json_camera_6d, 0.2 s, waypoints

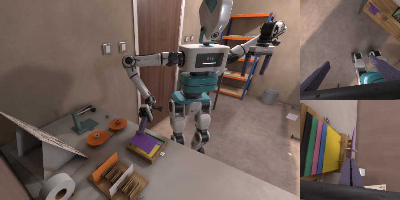R -54 186 780, -22 69 -69, -25 -72 -64, 2. L 655 -168 890, 0 88 47, -98 9 -17, 128. Base. Camera 623, 0 -88 -47
{"right": {"position": [-0.054, 0.186, 0.780], "rotation": [0.941, -0.032, -0.336, -0.255, -0.720, -0.645], "gripper": 0.002}, "left": {"position": [0.655, -0.168, 0.890], "rotation": [0.195, 0.461, -0.866, -0.981, 0.094, -0.171], "gripper": 0.128}, "base": [0.000, 0.000, 0.000]}

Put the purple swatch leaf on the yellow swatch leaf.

{"right": {"position": [-0.055, 0.189, 0.794], "rotation": [0.969, -0.008, -0.246, -0.172, -0.739, -0.652], "gripper": 0.000}, "left": {"position": [0.655, -0.168, 0.890], "rotation": [0.195, 0.461, -0.866, -0.981, 0.094, -0.171], "gripper": 0.128}, "base": [0.000, 0.000, 0.000]}
